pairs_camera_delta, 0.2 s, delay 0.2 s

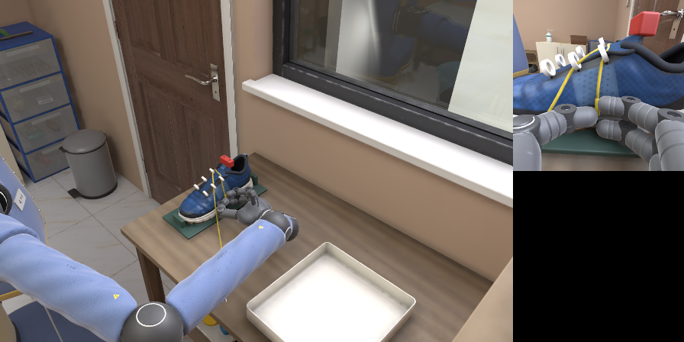R -97 90 1433, -68 -27 68, 72 -42 55, 0, tips 0 -13 159, 15 8 160, -15 8 159. Base. Camera 961, -2 -81 -59

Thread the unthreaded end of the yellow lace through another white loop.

position x=-1 y=-1 z=-14 rotation rx=-5.8 ry=+3.0 rz=-4.0 thumb thumb_x=+0 thumb_y=+2 thumb_z=-2 index index_x=+0 index_y=-3 index_z=-2 middle middle_x=+0 middle_y=-1 middle_z=+0 | base forward=+0 left=+0 turn_left=+0.0
